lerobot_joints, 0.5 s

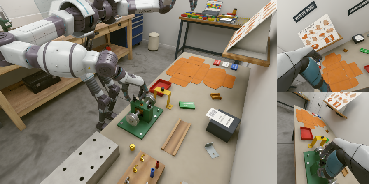R joints 96 89 -78 111 101 -50 -22, 604 -463 134, 0 0 -100, 78 63 0, 40, tips 22 28 154, 34 88 155, 9 89 154. L joints 110 43 -48 114 68 -112 57, 659 164 462, 0 -1 -100, -100 0 0, 119, tips 22 14 152, 30 -130 154, 6 -130 154. Torso joints 478. Base. Camera 876 -1007 656, -32 71 -63, 91 42 0
{"right_j1.pos": 95.8, "right_j2.pos": 88.7, "right_j3.pos": -78.1, "right_j4.pos": 111.2, "right_j5.pos": 100.5, "right_j6.pos": -49.7, "right_j7.pos": -21.7, "right_grip.pos": 34, "right_thumb_x.pos": 21.6, "right_thumb_y.pos": 27.9, "right_thumb_z.pos": 153.5, "right_index_x.pos": 33.7, "right_index_y.pos": 88.3, "right_index_z.pos": 154.6, "right_middle_x.pos": 8.9, "right_middle_y.pos": 88.5, "right_middle_z.pos": 154.1, "left_j1.pos": 110.4, "left_j2.pos": 42.5, "left_j3.pos": -47.8, "left_j4.pos": 114.5, "left_j5.pos": 68.1, "left_j6.pos": -111.7, "left_j7.pos": 57.1, "left_grip.pos": 100, "left_thumb_x.pos": 21.5, "left_thumb_y.pos": 13.6, "left_thumb_z.pos": 151.9, "left_index_x.pos": 29.9, "left_index_y.pos": -129.6, "left_index_z.pos": 153.6, "left_middle_x.pos": 5.8, "left_middle_y.pos": -130.1, "left_middle_z.pos": 154.5, "t1.pos": 477.8, "forward.pos": 0.0, "left.pos": 0.0, "turn_left.pos": 0.0}

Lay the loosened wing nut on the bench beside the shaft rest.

{"right_j1.pos": 95.6, "right_j2.pos": 89.1, "right_j3.pos": -78.1, "right_j4.pos": 112.0, "right_j5.pos": 98.7, "right_j6.pos": -49.0, "right_j7.pos": -18.7, "right_grip.pos": 21, "right_thumb_x.pos": 21.7, "right_thumb_y.pos": 37.3, "right_thumb_z.pos": 153.5, "right_index_x.pos": 33.7, "right_index_y.pos": 79.4, "right_index_z.pos": 154.6, "right_middle_x.pos": 8.8, "right_middle_y.pos": 81.6, "right_middle_z.pos": 154.1, "left_j1.pos": 110.4, "left_j2.pos": 42.5, "left_j3.pos": -47.8, "left_j4.pos": 114.5, "left_j5.pos": 68.1, "left_j6.pos": -111.7, "left_j7.pos": 57.1, "left_grip.pos": 100, "left_thumb_x.pos": 21.5, "left_thumb_y.pos": 13.6, "left_thumb_z.pos": 151.9, "left_index_x.pos": 29.9, "left_index_y.pos": -129.6, "left_index_z.pos": 153.6, "left_middle_x.pos": 5.8, "left_middle_y.pos": -130.1, "left_middle_z.pos": 154.5, "t1.pos": 477.8, "forward.pos": -0.1, "left.pos": 0.0, "turn_left.pos": 0.0}
